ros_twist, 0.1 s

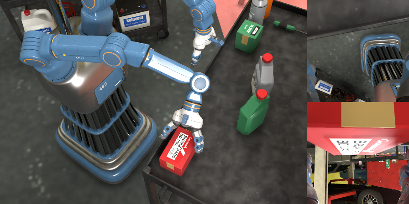R 656 -114 933, 19 -76 -62, 98 19 7, 115, tips 0 -70 116, 15 69 117, -15 69 117. L 511 252 968, 8 -1 -100, -1 -100 1, 115, tips 0 72 116, 15 -71 117, -15 -71 117. Camera 1012 -610 2155, -37 39 -84, 79 60 -7

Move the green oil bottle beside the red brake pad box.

right_twist: {linear: {x: -0.038, y: -0.114, z: 0.148}, angular: {x: 0.00, y: 0.00, z: 0.00}}
right_gripper: {position: 0.115}
right_thumb: {thumb_x: 0.000, thumb_y: 0.000, thumb_z: 0.000}
right_index: {index_x: 0.000, index_y: 0.000, index_z: 0.000}
right_middle: {middle_x: 0.000, middle_y: 0.000, middle_z: 0.000}
left_twist: {linear: {x: 0.071, y: -0.045, z: 0.008}, angular: {x: -0.08, y: -0.67, z: -0.13}}
left_gripper: {position: 0.115}
left_thumb: {thumb_x: 0.000, thumb_y: 0.000, thumb_z: 0.000}
left_index: {index_x: 0.000, index_y: 0.000, index_z: 0.000}
left_middle: {middle_x: 0.000, middle_y: 0.000, middle_z: 0.000}
